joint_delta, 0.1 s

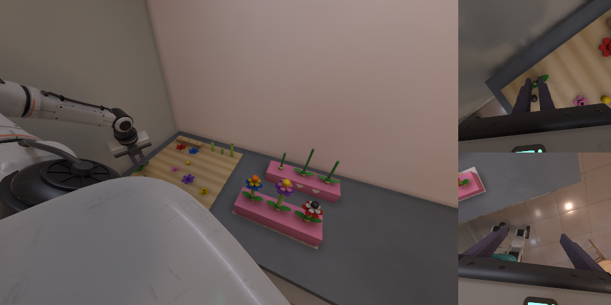R joints -29 130 54 112 128 -92 51, 365 -246 339, 0 0 -100, 0 -100 0, 128. L joints 54 121 -94 100 86 -47 74, 143 714 55, 1 28 -96, 100 -3 0, 15. Torso joints 393. Base. Head 51 40. Camera 123 67 552, 48 60 -64, 78 -63 0

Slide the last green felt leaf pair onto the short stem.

L491521575560497445497498 B500500500
